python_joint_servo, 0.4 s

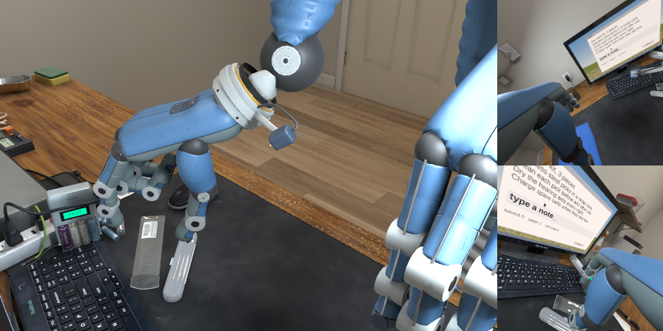R joints 116 -8 1 99 69 40 -18, 753 -359 100, 15 -16 -98, 65 -72 22, 50, tips 27 22 198, 27 128 200, 10 70 120, -18 65 106. L joints 130 3 33 109 68 36 -64, 682 42 235, 0 0 -100, -100 0 0, 154, tips 26 17 196, 37 -167 199, 7 -168 200, -22 -169 194. Torso joints 324. Camera 1041 144 525, -60 -61 -51, -71 70 -1
right.servo_j([2.020, -0.131, 0.014, 1.722, 1.196, 0.695, -0.321])
right.gripper.move(0.050)
right.move_thumb(0.027, 0.022, 0.198)
right.move_index(0.027, 0.128, 0.200)
right.move_middle(0.010, 0.070, 0.120)
right.move_ring(-0.018, 0.065, 0.106)
left.servo_j([2.274, 0.045, 0.571, 1.901, 1.182, 0.626, -1.114])
left.gripper.move(0.154)
left.move_thumb(0.026, 0.017, 0.196)
left.move_index(0.037, -0.167, 0.199)
left.move_middle(0.007, -0.168, 0.200)
left.move_ring(-0.022, -0.169, 0.194)
torso.move(0.324)

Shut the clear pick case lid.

right.servo_j([2.144, -0.185, 0.075, 1.844, 1.289, 0.724, -0.348])
right.gripper.move(0.051)
right.move_index(0.027, 0.127, 0.200)
right.move_middle(0.010, 0.070, 0.119)
left.servo_j([2.272, 0.044, 0.571, 1.899, 1.180, 0.626, -1.114])
